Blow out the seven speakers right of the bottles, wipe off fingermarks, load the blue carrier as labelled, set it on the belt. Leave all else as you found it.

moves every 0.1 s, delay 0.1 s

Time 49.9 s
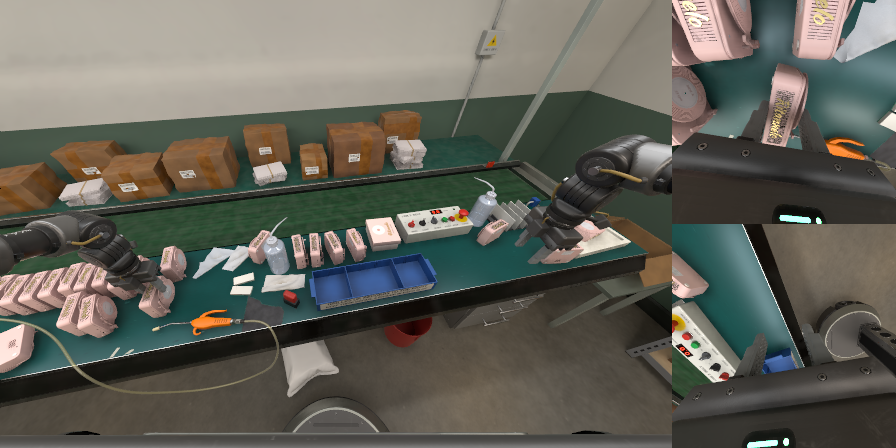C546 R634628347500600500505500400050e643541290 L353668336500600500598500520041e357563286 E500546

hold
hold
hold
hold
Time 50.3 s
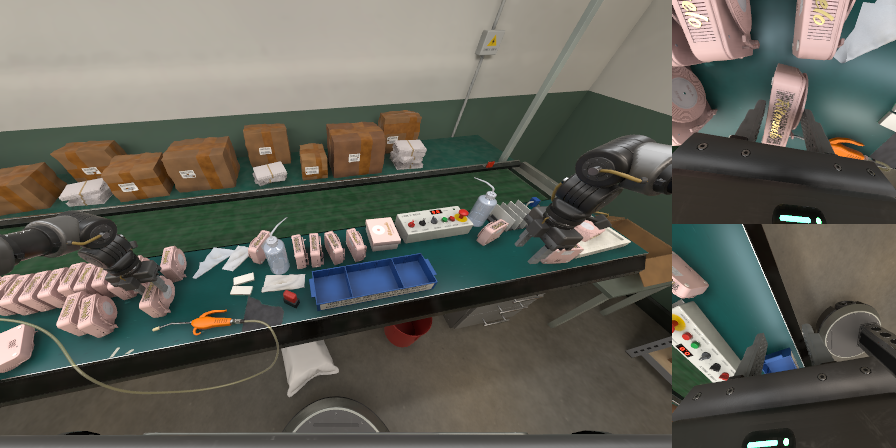C546 R634628347500600500505500400050e643541290 L353668336500600500598500520050e357563286 E500546

L501495500
L501488500
L500476500
L499466500e493480493
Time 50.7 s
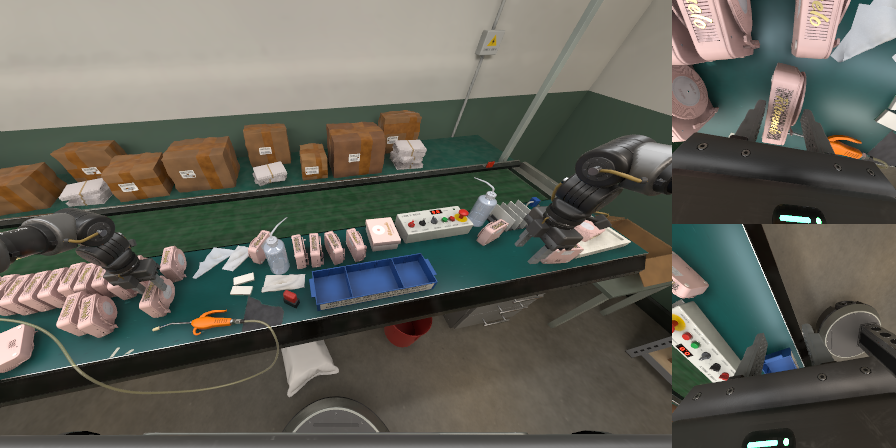C546 R634628347500600500505500400050e643541290 L353665336500600500598500520050e357562286 E500546

L500456500e492476492
L501451500e492475491
L500447500e494474490
L500449500
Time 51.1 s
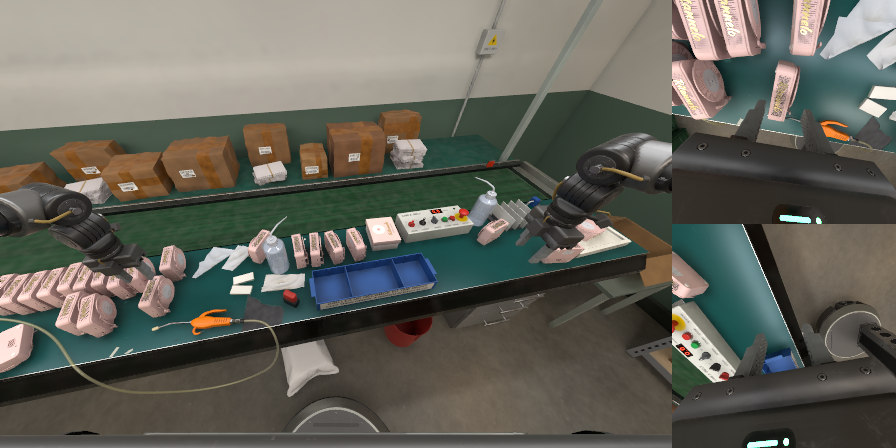C546 R634627348500600500505500400050e643540290 L353647337500600500598500520050e354553282 E500546

L500453500
L500459500e499479495
L500471499e501481498
L500482500
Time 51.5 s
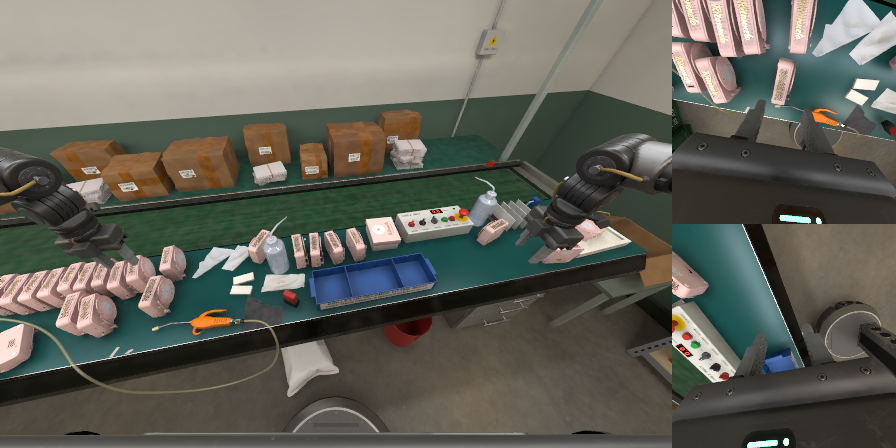C546 R634628348500600500505500400050e643540290 L353628337500600500598500520050e352544279 E500546

L500492500
hold
hold
hold
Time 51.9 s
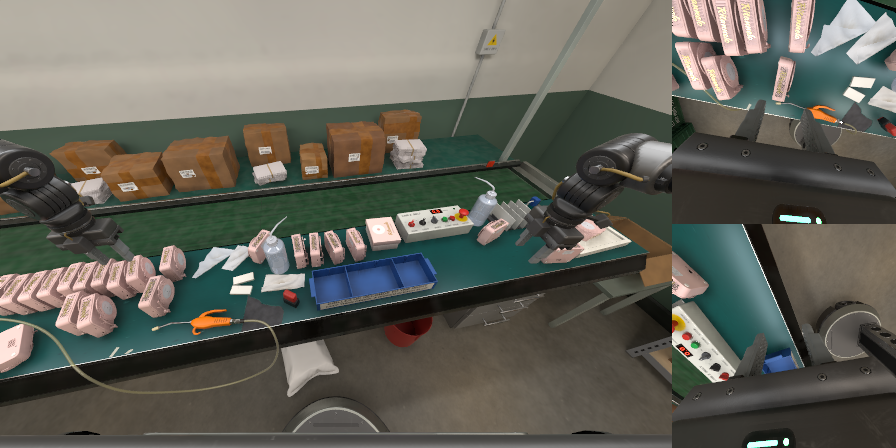C546 R634628347500600500505500400050e643540290 L353625336500600500598500520050e353541278 E500546

B500500497
B499500492
B498500486
B497500481
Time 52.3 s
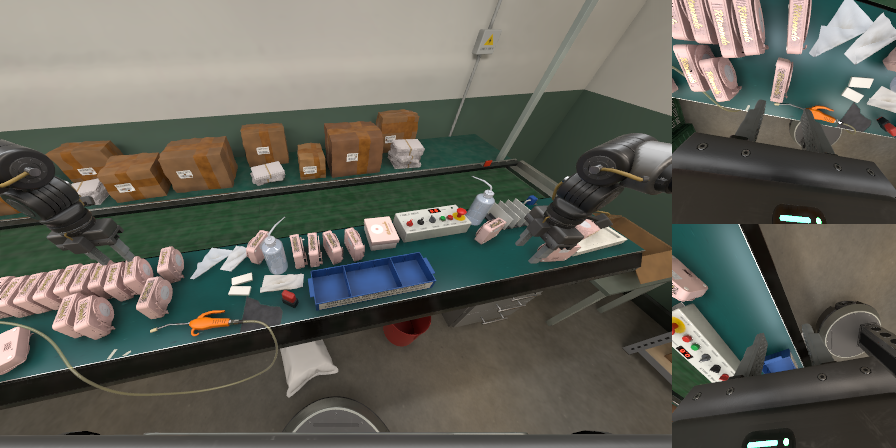C546 R634627347500600500505500400050e643540291 L353625336500600500598500520050e353541278 E500546

B496500476
R501500499 L501499500 B496500470
B495500465
R501500499 L501500501 B494500460
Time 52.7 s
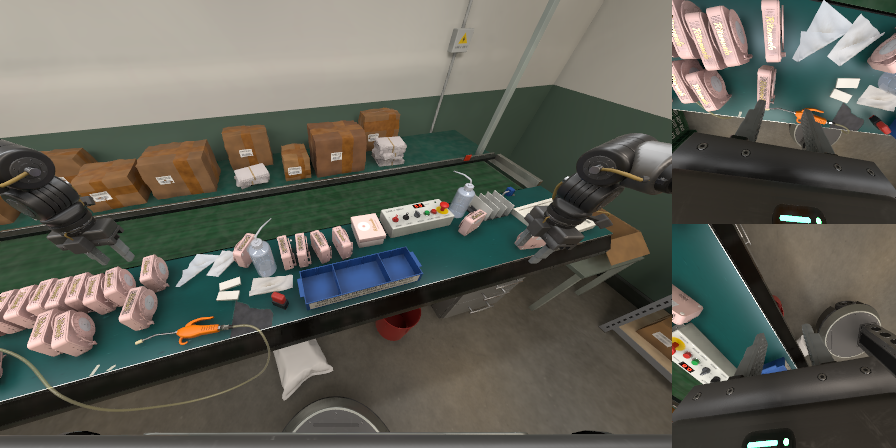C546 R634627347500600500505500400050e642540292 L353625337500600500598500520050e352541277 E500546

B494500455
L501499500 B493500450
B492500446
B491500441
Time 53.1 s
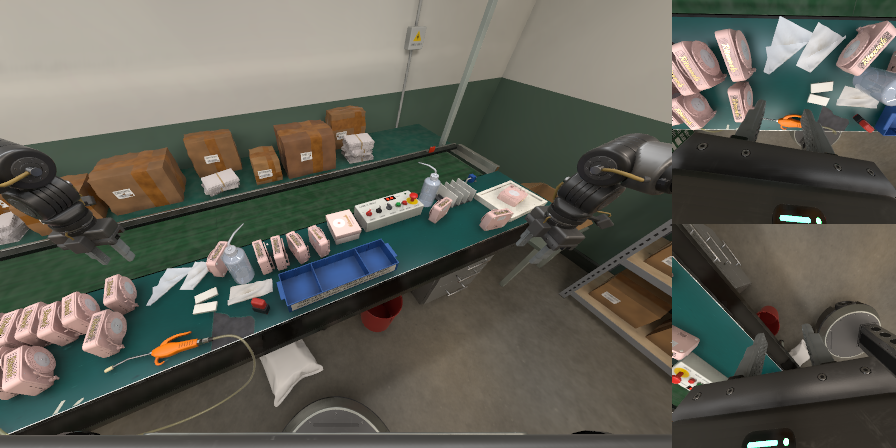C546 R634628347500600500505500400050e641540293 L354625337500600500598500520050e352541276 E500546

R501500499 B491501437
R501500499 B491501434
B490501431
L501500500 B490501428
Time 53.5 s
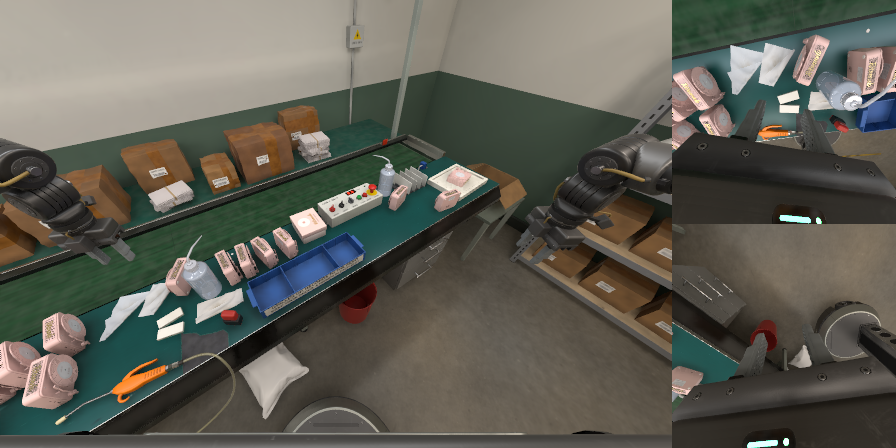C546 R635628347500600500505500400050e641540294 L354625337500600500598500520050e351541276 E500546

B489501423
B489501422
B488501419
R501500499 B488501419
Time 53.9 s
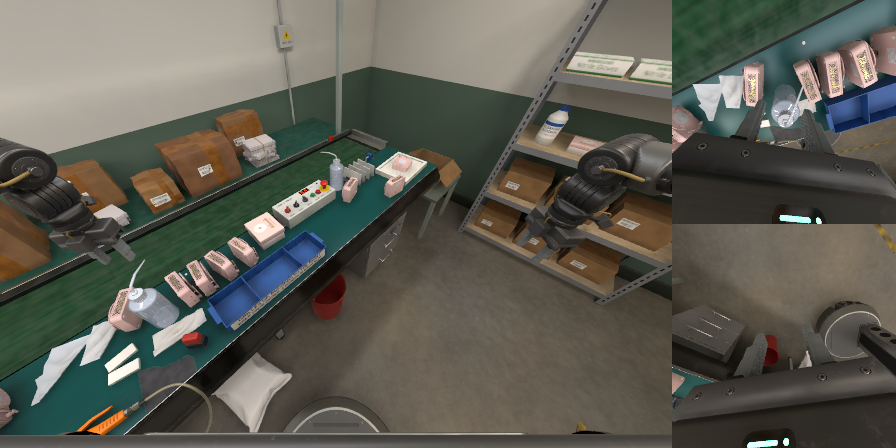C546 R635628347500600500505500400050e641540294 L354625337500600500598500520050e351541275 E500546

B488501415
B488501414
L500499500 B488501415
B487501413
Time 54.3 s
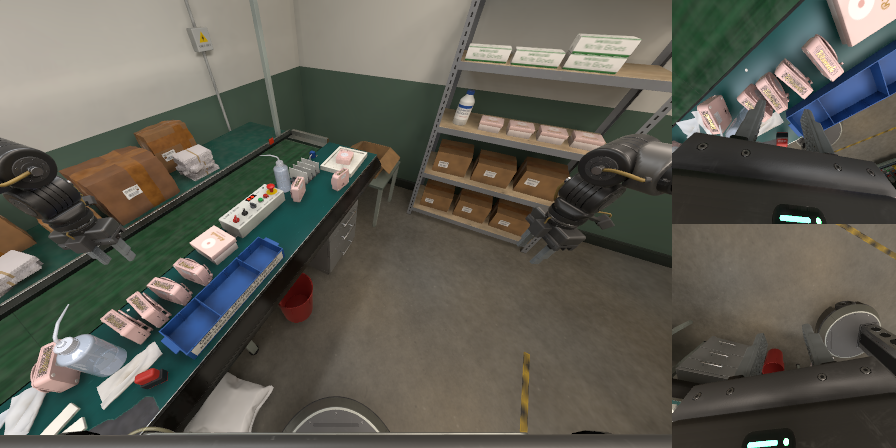C546 R635628347500600500505500400050e641540295 L354625337500600500598500520050e351541275 E500546

R500499499 B487501412
B487501412
B488501413
B488501413
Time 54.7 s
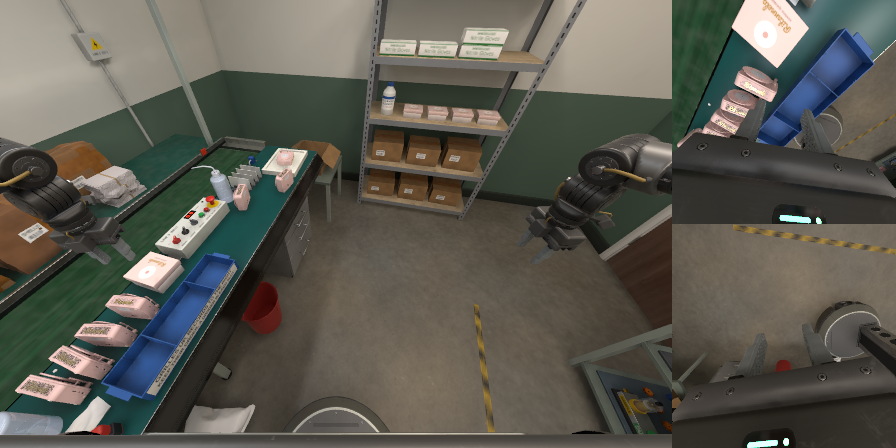C546 R635628347500600500505500400050e641540295 L354625337500600500598500520050e351541275 E500546

B488501415
B488501417
B489501419
B489501420
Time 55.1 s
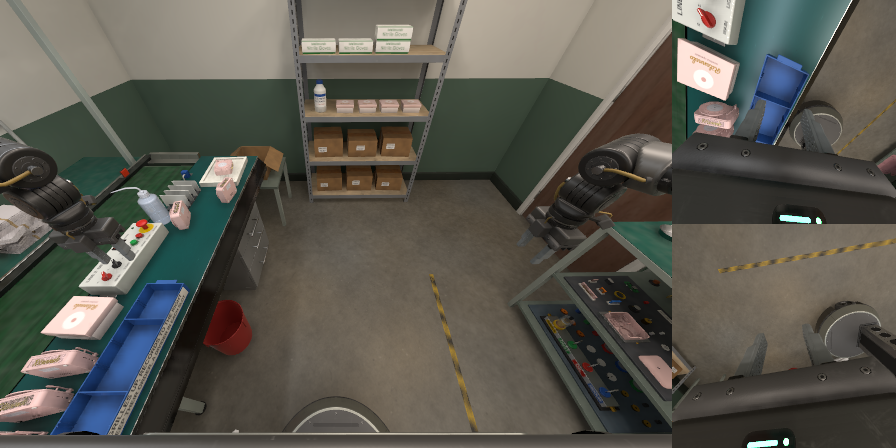C546 R635628347500600500505500400050e641540294 L354625337500600499598500520050e351540275 E500546

B489501423
R499500500 B489501426
B490501430
B490501433
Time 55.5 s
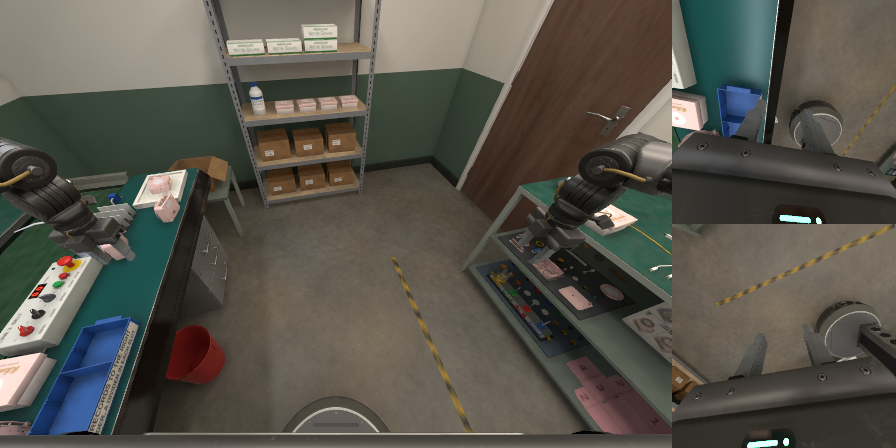C546 R635628347500600500505500400050e641540294 L354625337500600500598500520050e351540276 E500546

B491501437
B491501440
L499500499 B492501445
R499500501 B493501449
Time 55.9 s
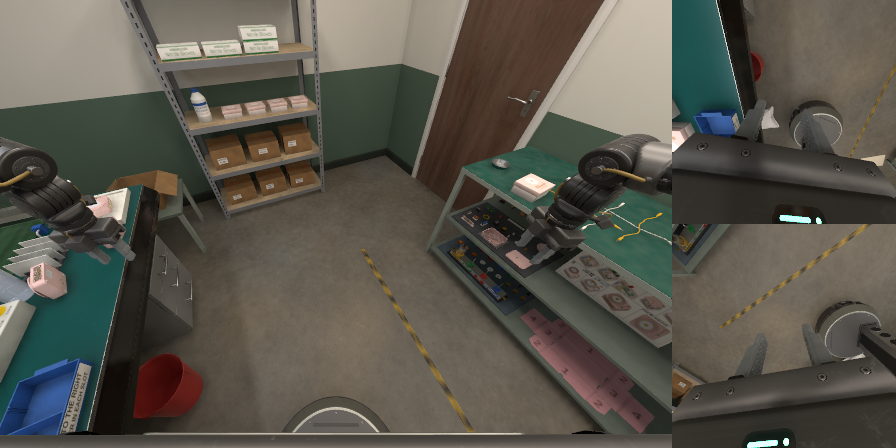C546 R635628347500600500505500400050e641540293 L354625337500600500598500520050e352540276 E500546

B494501454
B494501458
B495501464
B496501470
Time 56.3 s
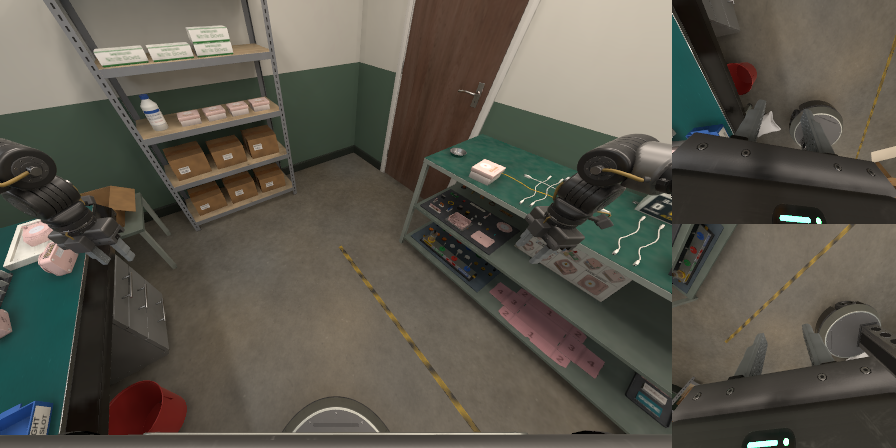C546 R635628347500600500505500400050e642540292 L354625337500600500598500520050e352541277 E500546

R499499500 L499500499 B496501475
B497501478
B498501484
R499500501 L499500499 B499501490
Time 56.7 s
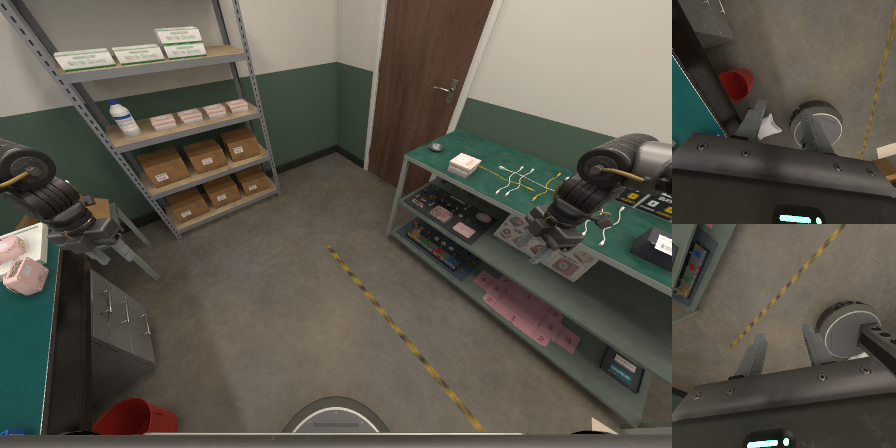C546 R634627347500600500505500400050e642540291 L353625337500600500598500520050e352541278 E500546

hold
B503501502
B507501508
B513501513
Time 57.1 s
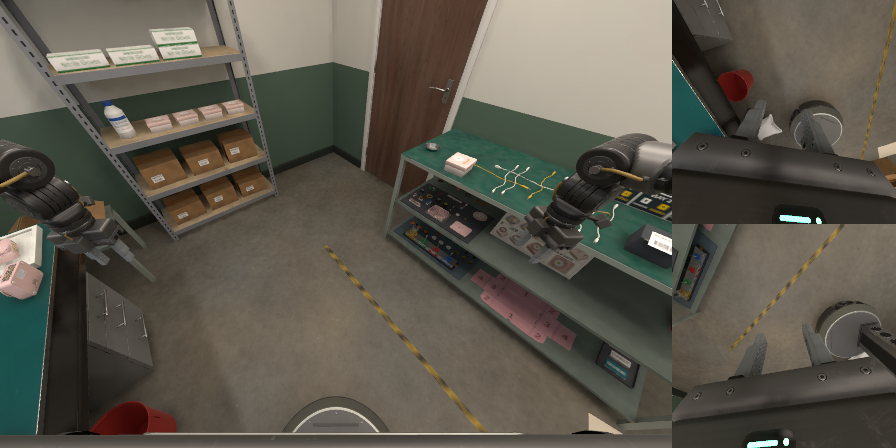C546 R634628348500600500505500400050e643540290 L353625337500600500598500520050e353541279 E500546

B519501518
B525501523
R499500502 L499501501 B530501528
R499500502 B534501532
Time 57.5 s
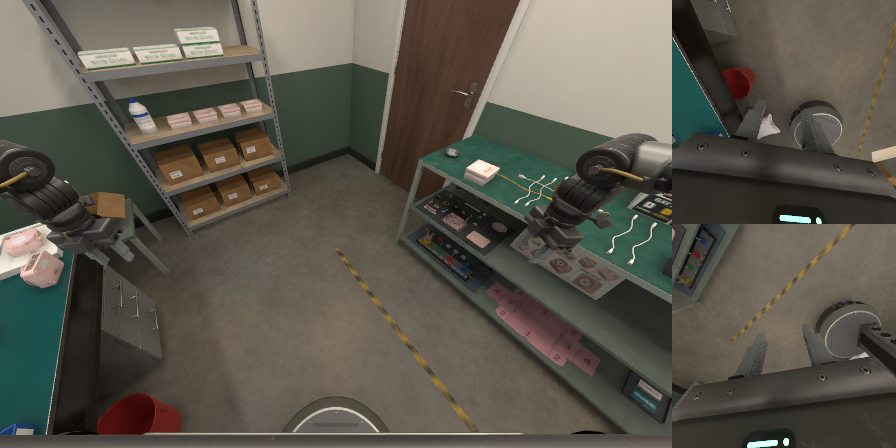C546 R634628348500600500505500400050e643540287 L353625337500600500598500520050e353541279 E500546

B539502539
L499501500500499500500 B544502545
B549502549
B553502553
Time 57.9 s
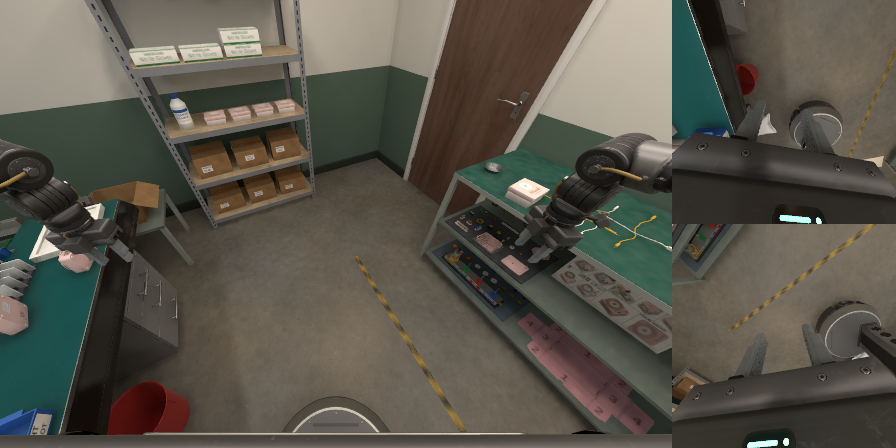C546 R634627348500600500505500400050e644540286 L353625336500600500598500521050e353541279 E500546

R499500501 B557503561
B559503565
R498499501 L498501499 B563504568
B567504572
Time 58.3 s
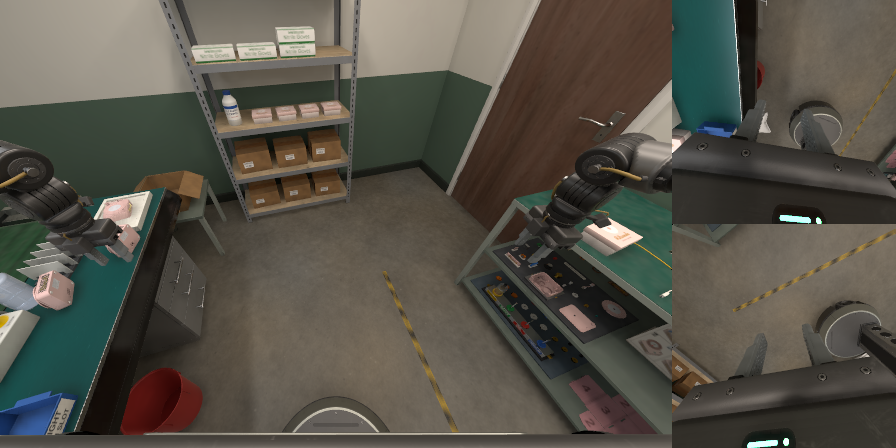C546 R634628348500600500505500400050e644540284 L353625336500600500598500521050e354541278 E500546

B568504574
B570505576
B573505581
R498499500 B574506582
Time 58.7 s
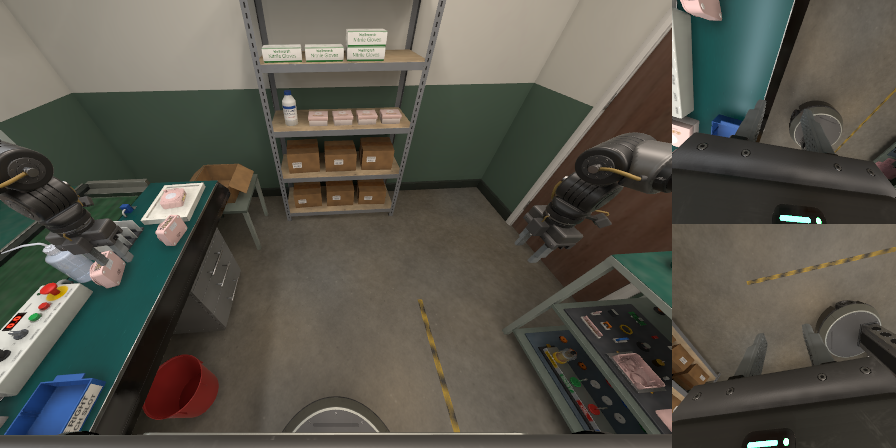C546 R634628348500600500505500400050e644540282 L353625336500600500598500521050e354541279 E500546

B573506581
L498501499 B574506582
B574506579
B575506581
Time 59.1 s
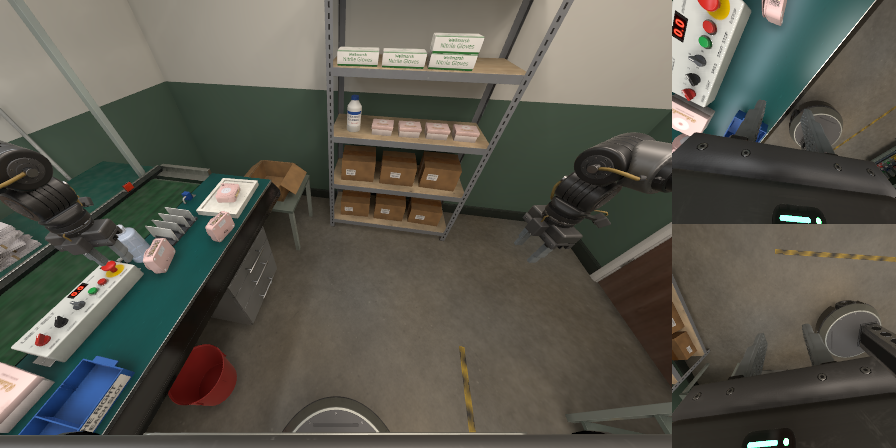C546 R634628348500600500505500400050e644540282 L353625336500600500598500521050e354541278 E500546

B573506579
B571505576
B570505575
B566505572
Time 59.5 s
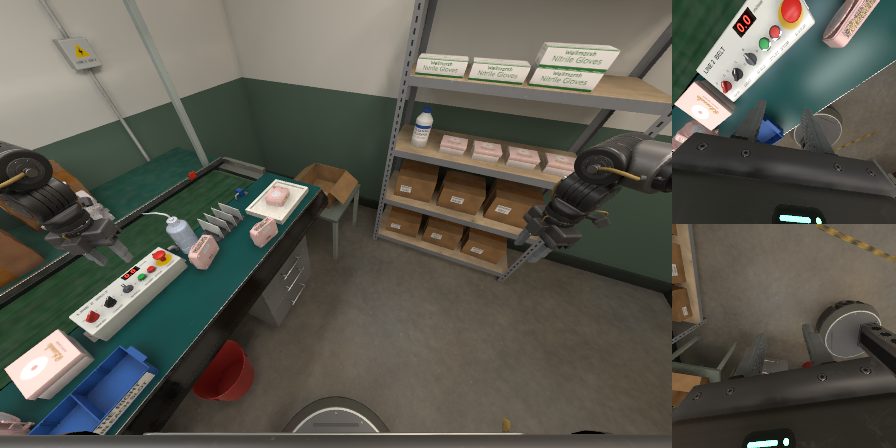C546 R634628348500600500505500400050e644540283 L353625336500600500598500521050e354541277 E500546

B565505571
B562504566
L500500500 B559504562
B554503557
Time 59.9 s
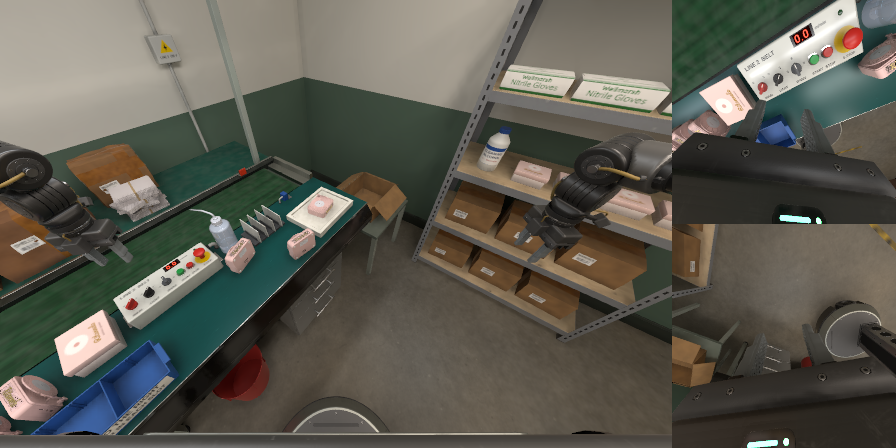C546 R634628348500600500505500400050e644540284 L353625336500600500598500521050e354541278 E500546

R500499498 B550503552
B546503548
B542502544
R500499499 L500500500 B537502536
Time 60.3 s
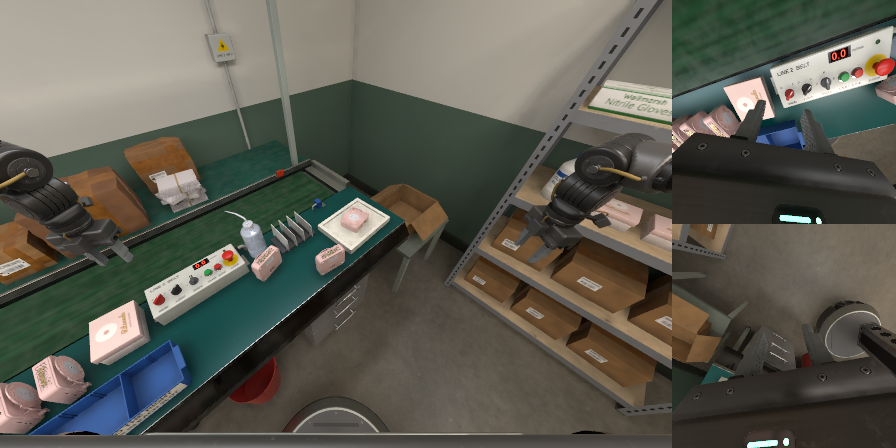C546 R634628348500600500505500400050e644540286 L353625336500600500598500521050e353541278 E500546

B532501531
B527501526
B521501519
R501499497 L501498498 B516501515
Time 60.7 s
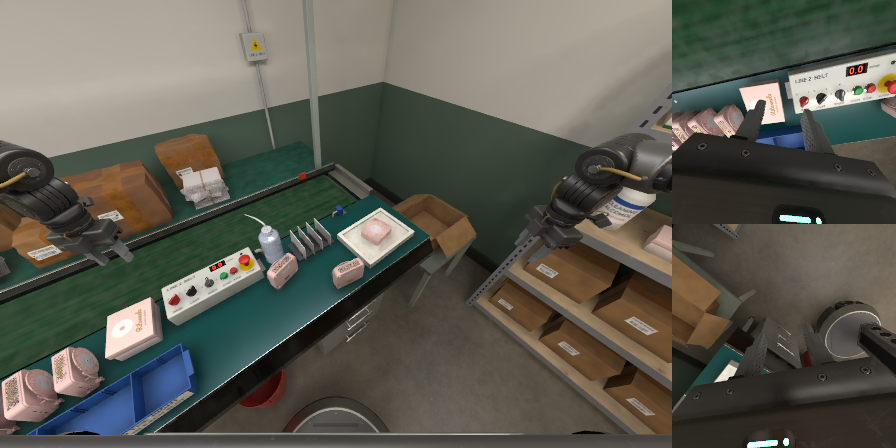C546 R634628348500600500505500400050e643540287 L353625336500600500598500521050e353541278 E500546

L501499500 B509500508
B504500504
hold
hold
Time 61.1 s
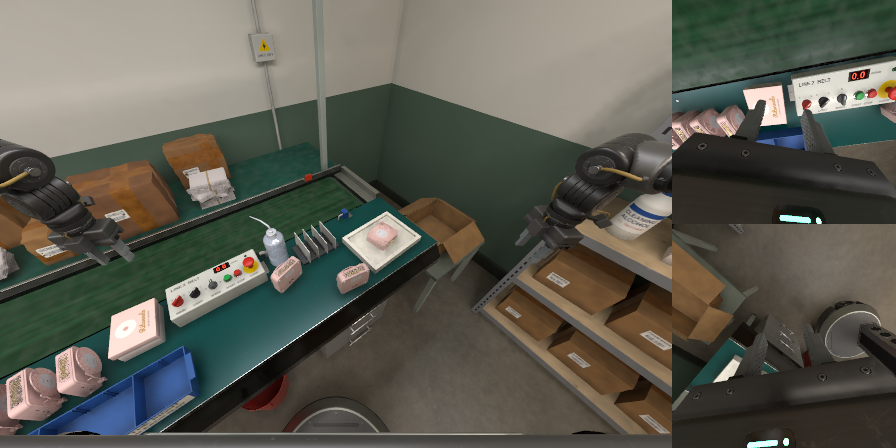C546 R634628347500600500505500400050e643540290 L353625336500600500598500521050e353541278 E500546

hold
R500500500
hold
hold
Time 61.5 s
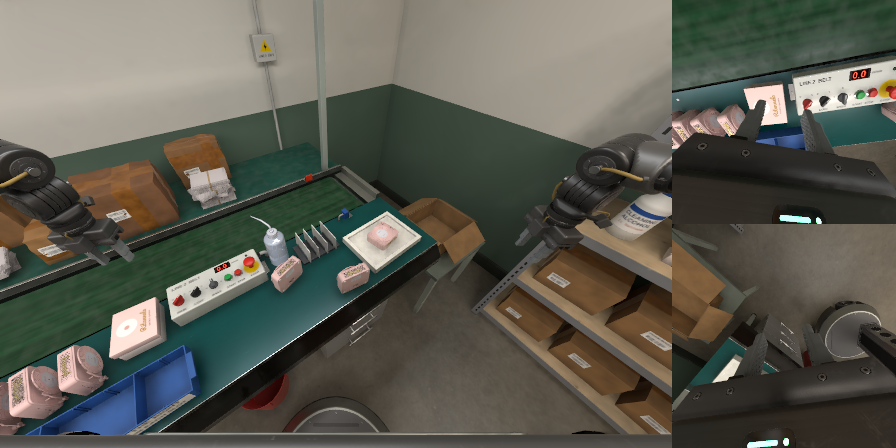C546 R634627348500600500505500400050e643540290 L353625336500600500598500521050e353541278 E500546

hold
hold
hold
hold
L506502501500501500506
